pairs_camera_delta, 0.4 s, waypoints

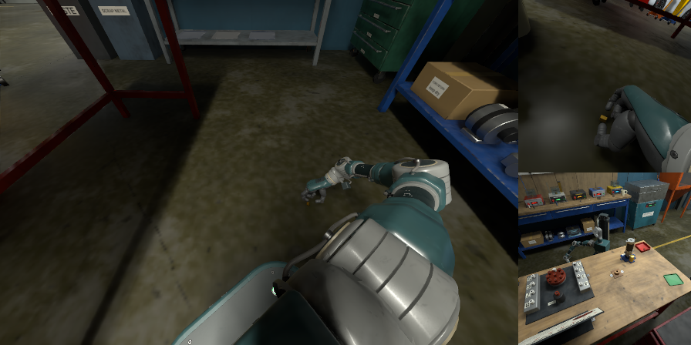R 248 141 818, -6 86 51, -98 -14 12, 16, tips 17 25 107, 17 69 108, 6 43 74, -10 40 66, -21 39 60. Base. Head -38 50. Camera 750, 0 -64 -77

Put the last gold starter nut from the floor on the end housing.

position x=-8 y=+22 z=+29 rotation rx=+0.3 ry=+0.1 rz=+0.2 grip=-1 thumb thumb_x=+0 thumb_y=+0 thumb_z=+0 index index_x=+0 index_y=+0 index_z=+0 middle middle_x=+0 middle_y=+0 middle_z=+0 ring ring_x=+0 ring_y=+0 ring_z=-1 little little_x=+0 little_y=+0 little_z=+0 | base forward=+0 left=+0 turn_left=+0.0 | head pan=+0.1 tilt=+0.0
